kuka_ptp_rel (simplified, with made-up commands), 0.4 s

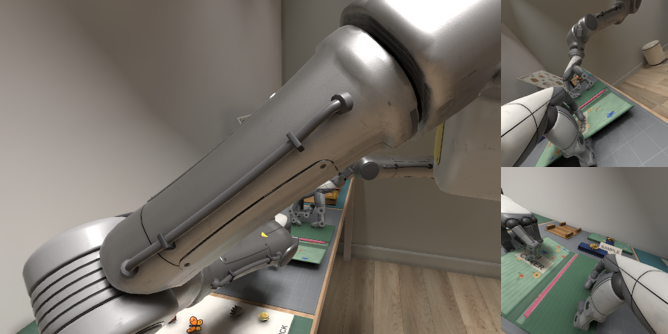R joints -7 45 -27 127 32 -51 34, 450 -236 12, -5 34 -94, 97 25 4, 12, tips 16 31 122, 18 72 124, 7 47 80, -11 44 71. L joints 43 38 -89 113 18 -23 30, 435 -68 13, 6 -30 -95, -18 93 -30, 19, tips 16 -26 122, 17 -76 124, 7 -47 80, -11 -43 71. Torso joints 784. Camera 97 541 426, 55 -79 -27, -83 -56 -4

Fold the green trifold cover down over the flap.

R: GRIP(24.9)
R: SET_index({index_x 0.3, index_y -0.7, index_z -1.3})
L: PTP_REL {A1 4.52, A2 -0.70, A3 0.13, A4 3.48, A5 2.91, A6 -5.20, A7 2.29}
